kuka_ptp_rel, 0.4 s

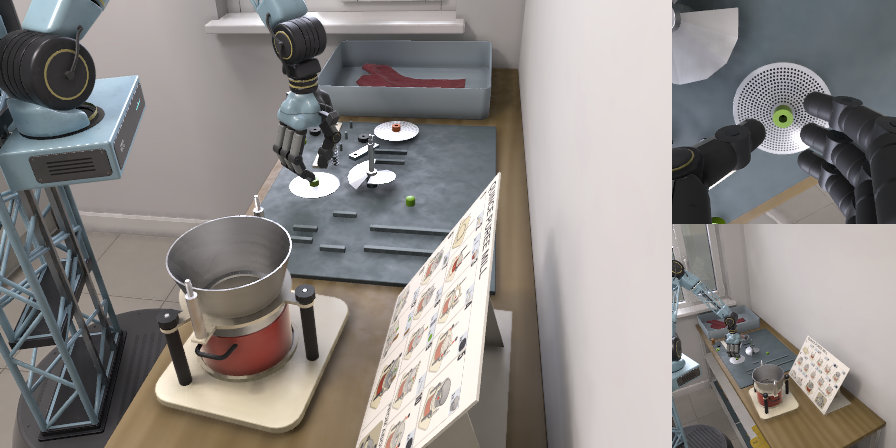R joints -50 45 -56 130 64 40 97, 542 33 65, 0 -1 -100, -87 -50 0, 31, tips 0 -29 175, 30 25 177, 0 25 177, -30 25 177. Torso joints 485. Base. Camera 494 -1170 711, 6 83 -56, 99 -12 -7

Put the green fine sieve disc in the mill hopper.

PTP_REL {A1 0.45, A2 0.30, A3 0.47, A4 -0.14, A5 0.41, A6 -0.17, A7 -0.35}
GRIP(32.9)
